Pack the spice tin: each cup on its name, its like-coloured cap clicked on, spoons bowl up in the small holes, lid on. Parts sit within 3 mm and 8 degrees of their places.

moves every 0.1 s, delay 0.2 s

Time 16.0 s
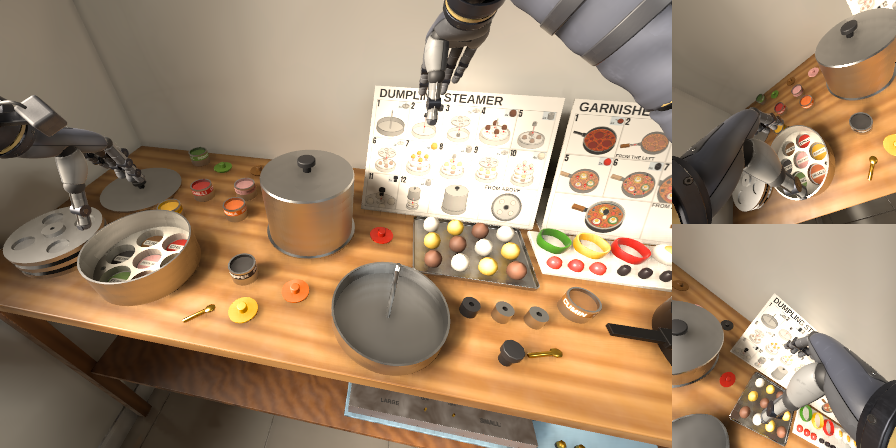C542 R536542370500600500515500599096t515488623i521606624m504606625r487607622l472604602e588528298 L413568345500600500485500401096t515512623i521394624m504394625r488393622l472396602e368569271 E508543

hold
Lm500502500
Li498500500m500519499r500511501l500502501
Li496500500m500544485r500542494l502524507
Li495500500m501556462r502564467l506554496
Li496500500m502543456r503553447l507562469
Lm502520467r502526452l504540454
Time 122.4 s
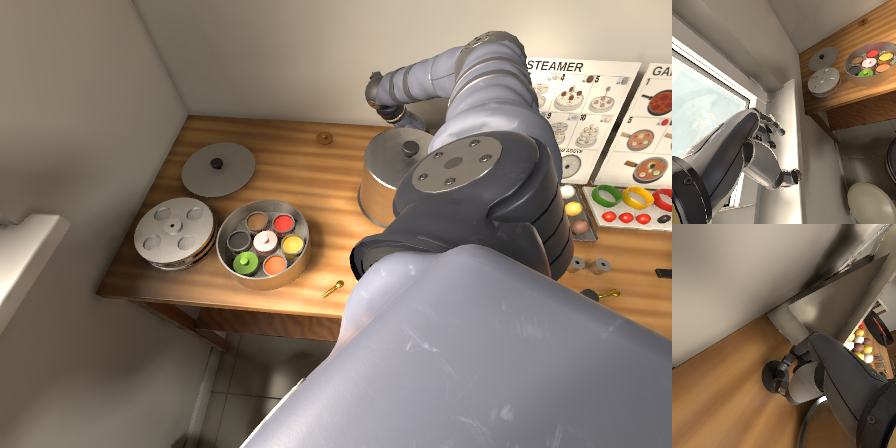C557 R551658421500600500598500517004t515532624i517559625m506544569r490541561l479540555e556562359 L386565232500600500528500404040t515491624i515416626m506456574r490460566l479461559e400549137 E444558

R500477500m500500497r500500497l500500498
R497462499
R493452498m500500497r500501497l500501498
R487449497
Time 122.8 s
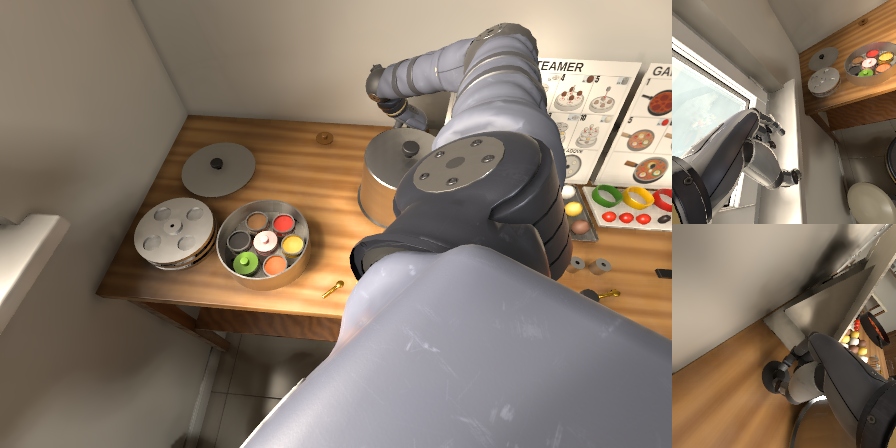C557 R551648421500600500598500517004t515532624i516559625m507544566r490540559l479540553e560557357 L386565232500600500528500404040t515491624i515416626m506456574r490460566l479461559e400549137 E444558

R478452496m500501497
R466462494500495500500
R456474492500490500500r499501499l500501499
R449486488500486500500
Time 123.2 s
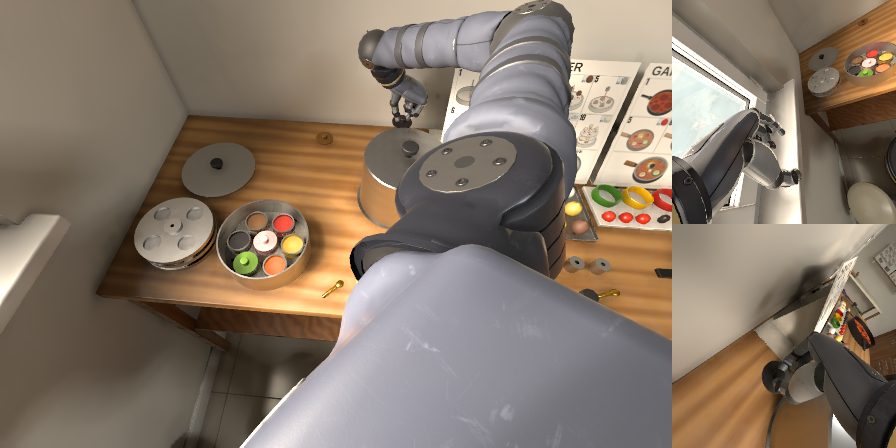C557 R541628419500600500598500520005t515532624i516559625m507545563r490541557l479541552e564551356 L385565233500600500528500404040t515491624i515416626m506456574r490460566l479461559e399549137 E444558

R447495485500484500500
R448500479500483500500
R451501474499483500500
R454501469499483500500e488502505
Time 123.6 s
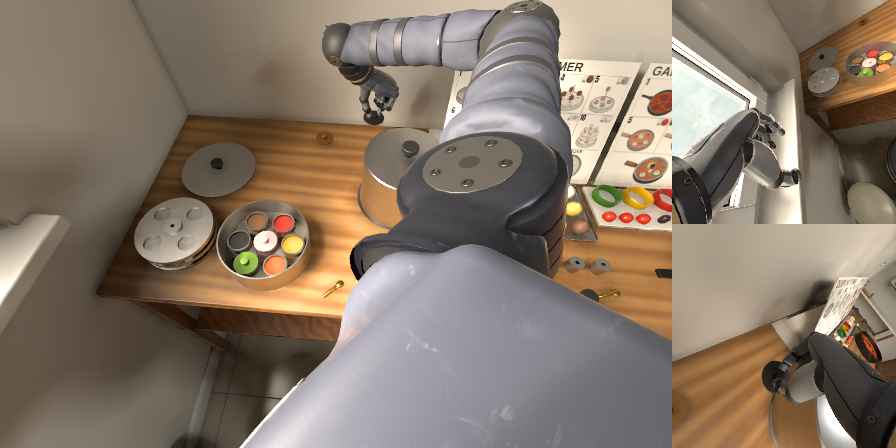C557 R519625413500600501591500541005t515532624i516559625m507545563r490542556l478542551e560553358 L386565232500600500528500404040t515491624i515416626m506456574r490460566l479461559e400549137 E444558

R456500466500483500500
R458500464500483500500
R460501463500483500500
R461500462500483500500
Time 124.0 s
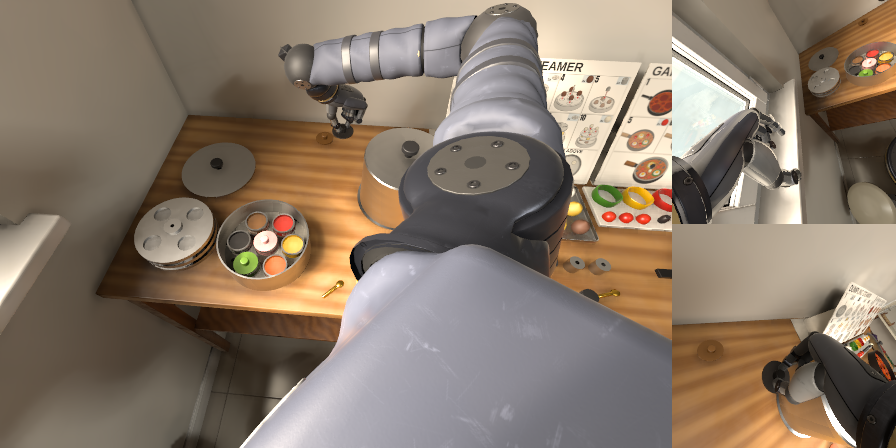C557 R500625399500600500577499563005t515532624i516559625m507545563r490542556l478542551e554555360 L386565233500600500528500404040t515491624i515416626m506456574r490460566l479461559e400549137 E444558

R462500460499483500500
R462500459499483500500
R463500459500483500500e475506505
R463500460500483500500
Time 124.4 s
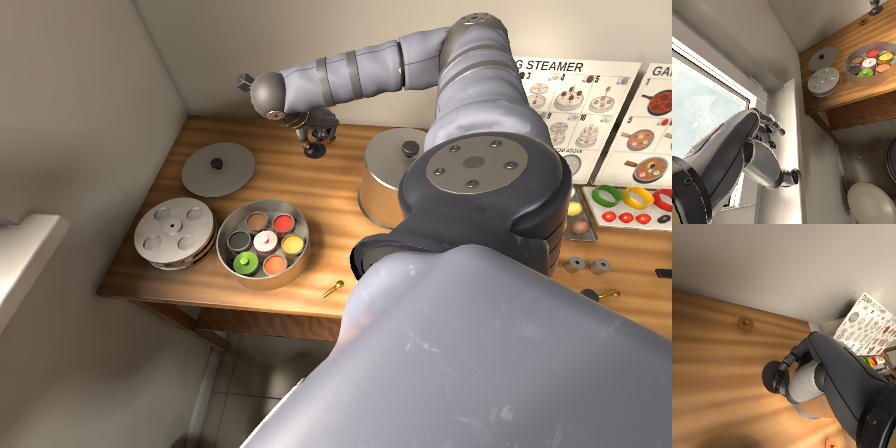C557 R483625382501600500559500581005t515532624i516559625m507545563r490542556l478542551e546559362 L386565232500600500528500404040t515491624i515416626m506456574r490460566l479461559e400549137 E444558

R462500460499483500500
R463501459499483500500
R463502459500484500500
R463504459500483500500
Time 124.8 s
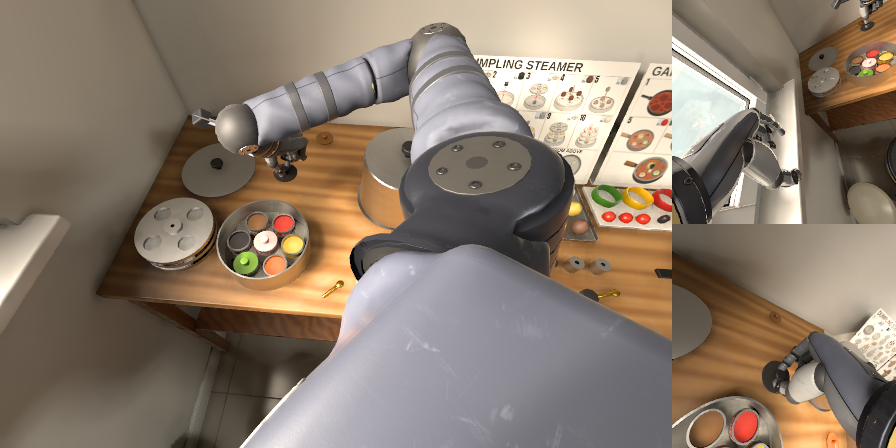C557 R467625364501600500536500593005t515532624i516559625m507545563r490542556l478542551e533563364 L386565232500600500528500404040t515491624i515416626m506456574r490460566l479461559e400549137 E444558

R463507460499483500500e461511496
R464512461499486501500e460512493
R467519464500489501500e460515489
R474528472500494500500
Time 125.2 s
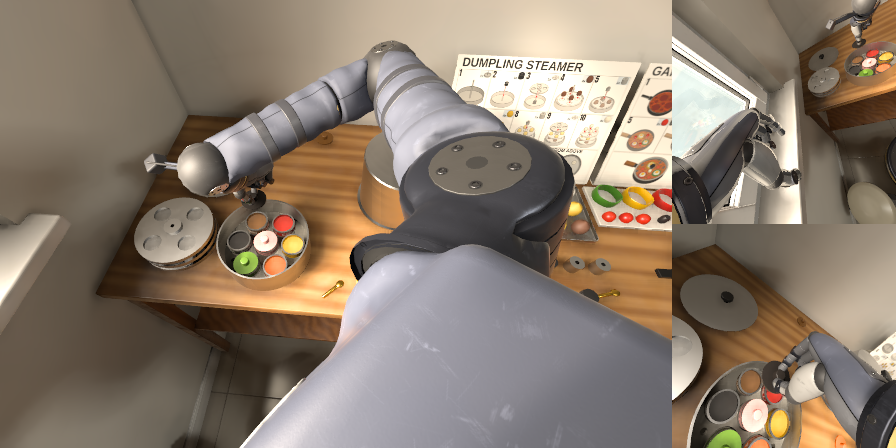C557 R451628347500600500513500599005t515532624i516559625m507545563r490542556l478542551e516568362 L386565232500600500528500404040t515491624i515416626m506456574r490460566l479461559e400549137 E444558

R483534481
R492531490
R498523497
R501512500
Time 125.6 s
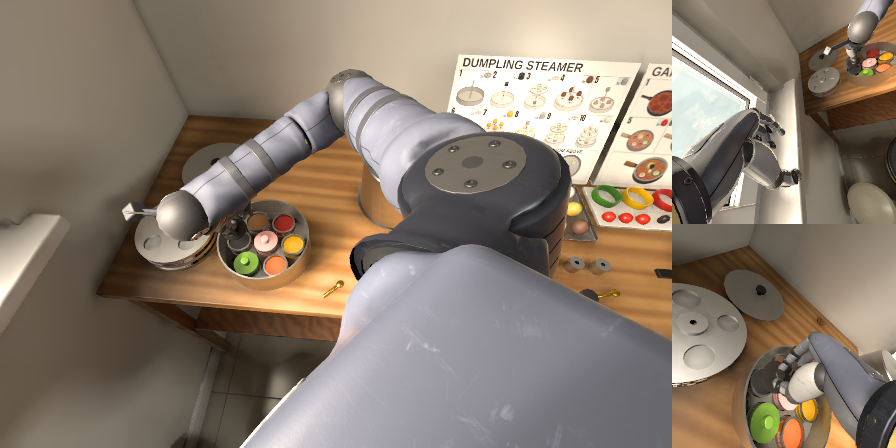C557 R443641338501600500508500600005t515532624i516559625m507545563r490542556l478542551e505577357 L386565233500600500528500404040t515491624i515416626m506456574r490460566l479461559e400549137 E444558

hold
hold
hold
R499503500
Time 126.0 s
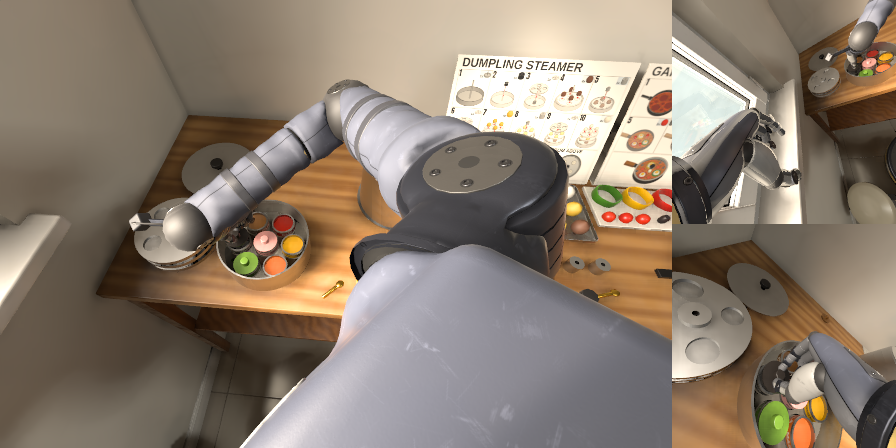C557 R443644338501600500508500600005t515532624i516559625m507545563r490542556l478542551e505578356 L386565233500600500528500404040t515491624i515416626m506456574r490460566l479461559e400549137 E444558

R499506500
R500508500
R500509500
R500509500
R500507500
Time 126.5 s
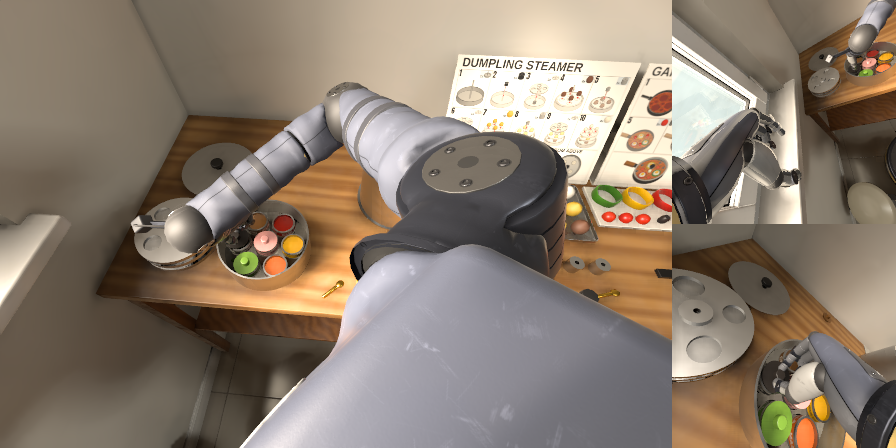C557 R442646338501600500508500600005t515532624i516559625m507545563r490542556l478542551e505579356 L386565232500600500528500404040t515491624i515416626m506456574r490460566l479461559e400549137 E444558

R500507500
R500509500e499500500
hold
R501509500
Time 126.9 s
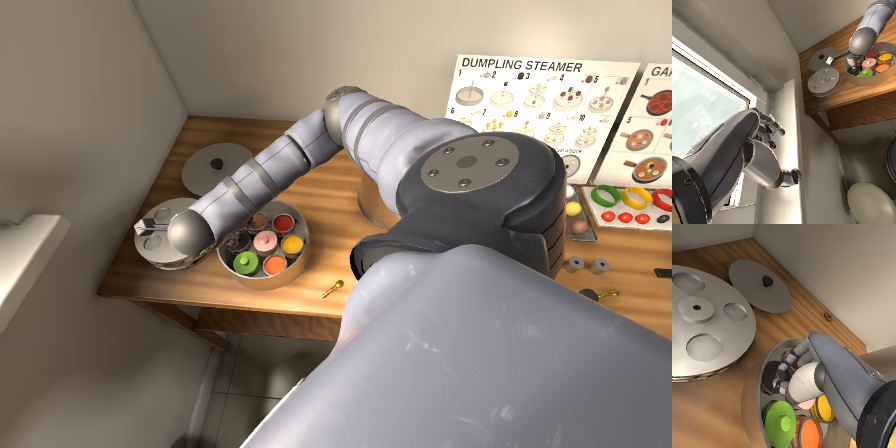C557 R442648338500600501508499600005t515532624i516559625m507545563r490542556l478542551e505580356 L385565233500600500528500404040t515491624i515416626m506456574r490460566l479461559e399549137 E444558

hold
hold
R501511500
R501513500
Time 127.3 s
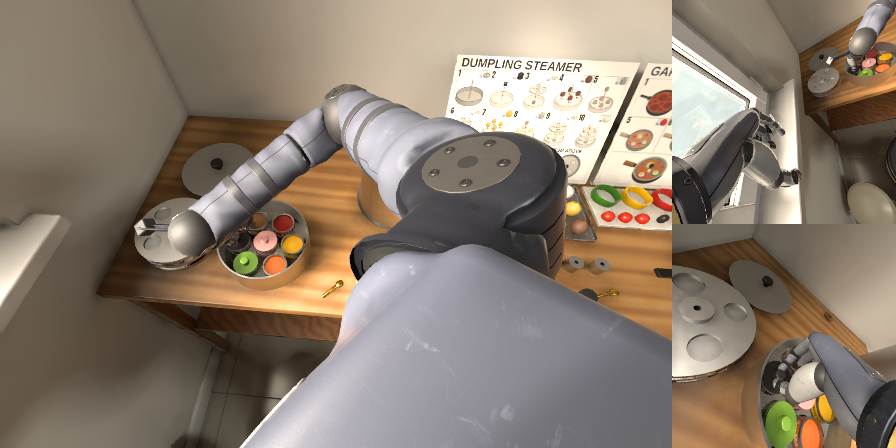C557 R442648338500600501508499600005t515532624i516559625m507545563r490542556l478542551e504580356 L385565233500600500528500404040t515491624i515416626m506456574r490460566l479461559e399549137 E444558

R501513500
hold
hold
R501506500t501508498i501492498
R501500500t501500500i500499500
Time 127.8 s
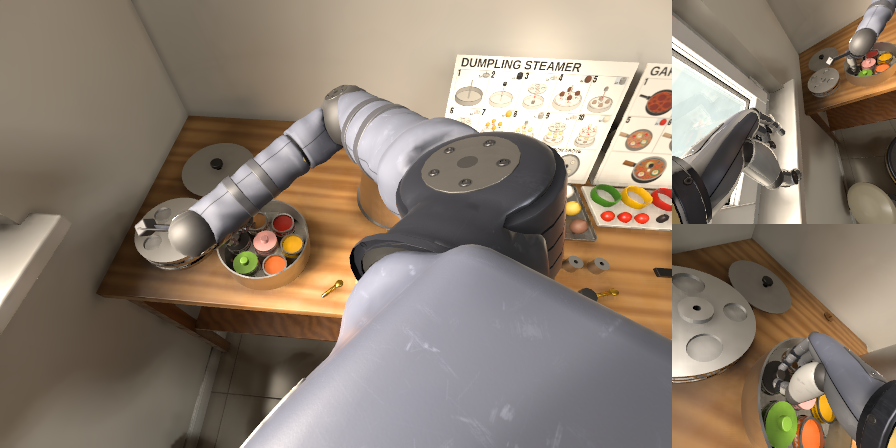C557 R442649339499600501509499600005t515532624i516559625m507545563r490542556l478542551e504580356 L385565233500600500528500404040t515491624i515416626m506456574r490460566l479461559e399549138 E444558

R500497500t500498500i500501500
R501495501t500497500i500503500
R502485503500501500500t500497500i500504500
R505476508500502500500t500501500i500499500
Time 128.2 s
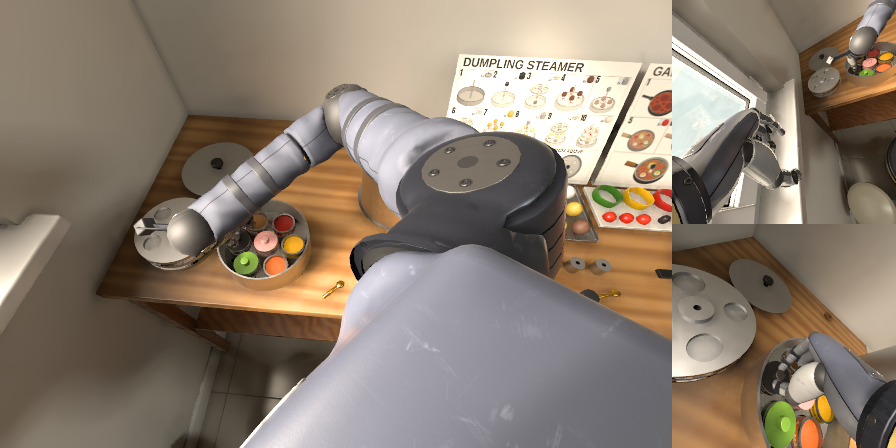C557 R443647338501600500508500600008t515529624i516560625m507545563r490542556l478542551e505579355 L386565232500600500528500404040t515491624i515416626m506456574r490460566l479461559e400549137 E444558

R511476522500505500500t500496500i499506500m500500502r500499502l500499501
R519482537500507500500i499506500m500497504r500499506l501497503e527481513
R523488546500509500500m500500505r500500505l501498505e532481513
R525494549500509500500i500504500m500498505r500499503e534484510
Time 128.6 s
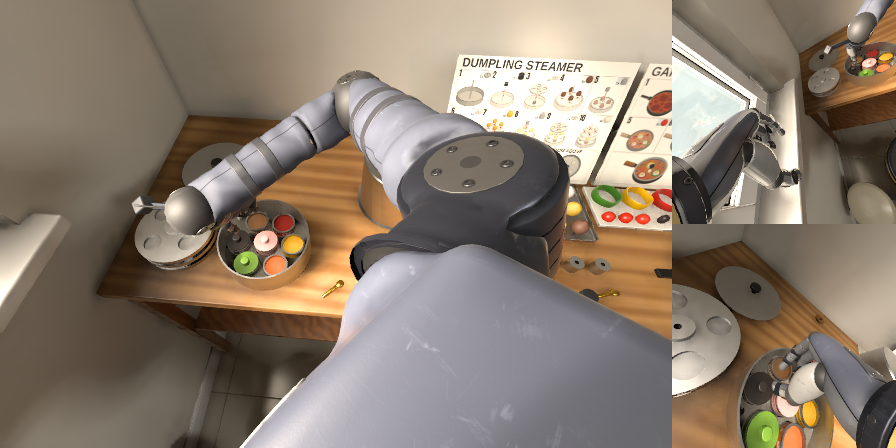C557 R447638347500600500515500599014t515526624i515565625m507544564r490541558l478540552e512574360 L386565233500600500528500404040t515491624i515416626m506456574r490460566l479461559e400549137 E444558

R526497549500509500500m500500507r500500502l500500502e533487507
R525498549500509500500r500500502l500501503e531487505
R525499549500509500500m500501504r500500502e528489503
R525499550501508500500r500500502l500500503e525490502
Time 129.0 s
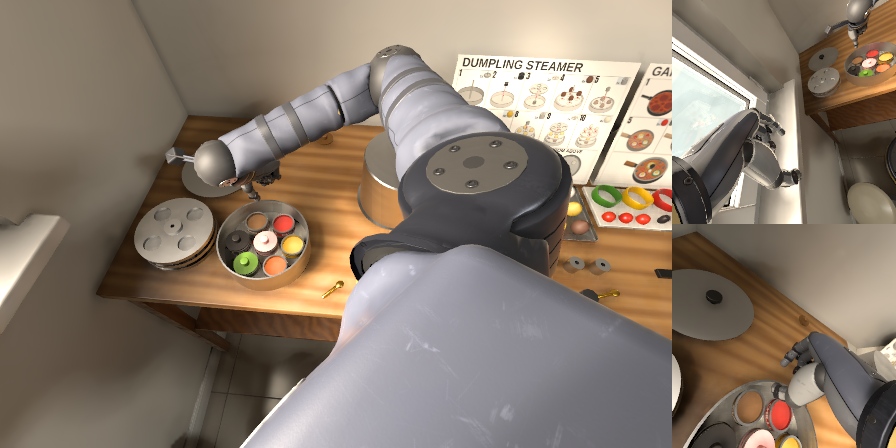C557 R458636368500600500528500596016t514525624i515570625m507543572r490541562l478539556e526567363 L385565233500600500528500404040t515491624i515416626m506456574r490460566l479461559e400549137 E444558

R525500549501508500500m499500502r500500502e521491501
R525500549500509500500r500500502
R525500549500509500500
R525500549500509500500l501500501
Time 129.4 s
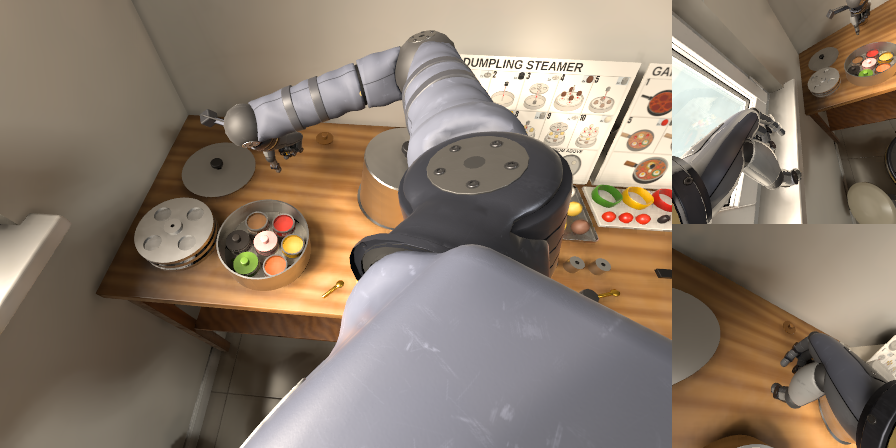C557 R467636387500600500539500592017t514525624i515570625m506543574r490541564l478539559e534564363 L386565232500600500528500404040t515491624i515416626m506456574r490460566l479461559e400549137 E444558

R525500549501509500500r500499501
R525501549501509500500
R525504549501509500500e497498501
R525507549501509500500
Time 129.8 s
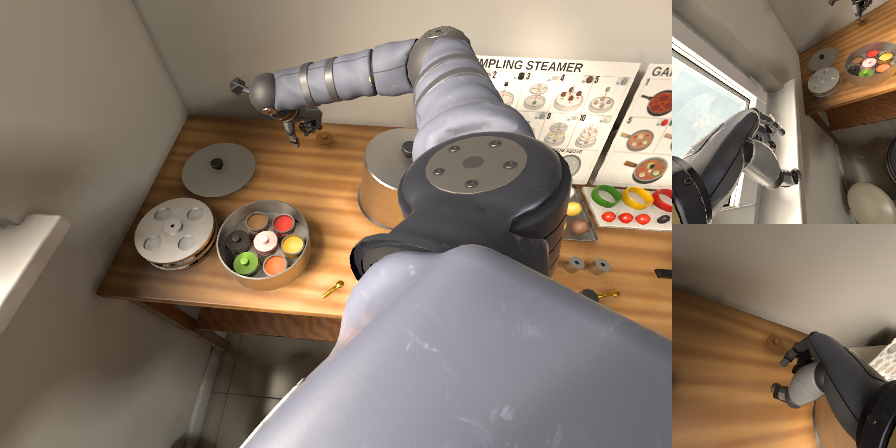C557 R480637411501600500552500585017t514525624i515570625m506543574r490540566l479539560e539562363 L386565232500600500528500404040t515491624i515416626m506456574r490460566l479461559e400549137 E444558

R523512545500508500500
R519517538500507500500
R512521524501505500500
R505521510501503500500
